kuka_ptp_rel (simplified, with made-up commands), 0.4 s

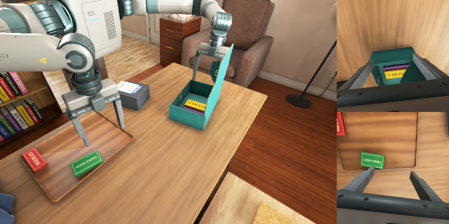R joints 116 70 -117 120 96 -83 67, 488 -410 108, 1 1 -100, 35 94 1, 105. L joints 90 33 -91 93 97 -75 -28, 649 98 88, 1 -27 -96, 100 5 0, 118. Torso joints 565. Base. Camera 839 -641 522, -36 67 -66, 87 49 2

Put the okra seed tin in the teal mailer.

R: PTP_REL {A1 -2.86, A2 6.96, A3 -0.74, A4 -0.89, A5 -4.15, A6 0.88, A7 -5.33}
L: PTP_REL {A1 -0.07, A2 0.04, A3 0.01, A4 -0.11, A5 0.04, A6 0.03, A7 -0.17}
L: GRIP(118.5)
